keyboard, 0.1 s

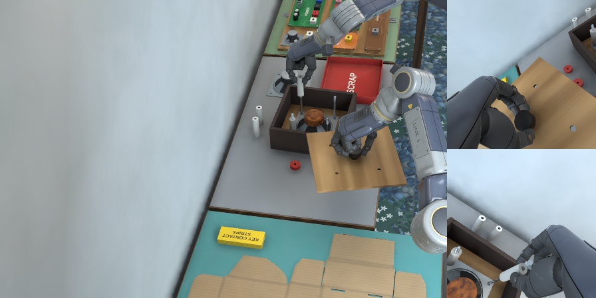R 97 1147 1515, -5 100 2, -95 -5 32, 3, tips 15 35 124, 16 61 125, 6 44 67, -9 40 59, -21 40 54. L 195 1097 1162, 0 100 0, 99 0 -17, 24, tips 15 -26 124, 24 -65 125, 6 -66 125, -11 -43 56, -22 -42 51. Base. Camera 1288, -7 67 74, 100 10 0

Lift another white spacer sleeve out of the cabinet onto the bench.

R> a15 r3 w5 q1 x3 index 0 -1 -1 middle 0 0 -1 ring 0 0 -1 little 0 0 -1 L> x15
